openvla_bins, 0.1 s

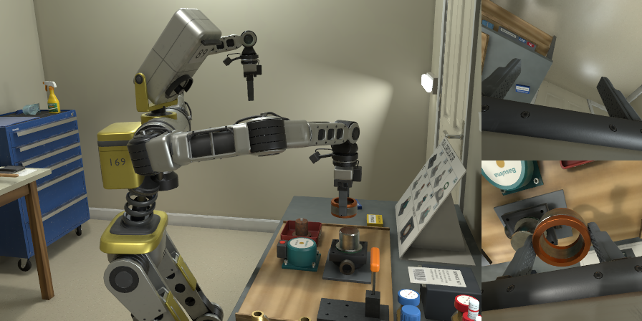R 285 126 1283, 4 97 25, 28 -25 92, 72. L 37 -247 1768, 4 97 25, 0 -25 97, 110. Base. Camera 615, -4 -97 -25

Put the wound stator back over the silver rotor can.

128 130 112 128 128 128 142 128 128 128 128 128 128 255 128 128 128
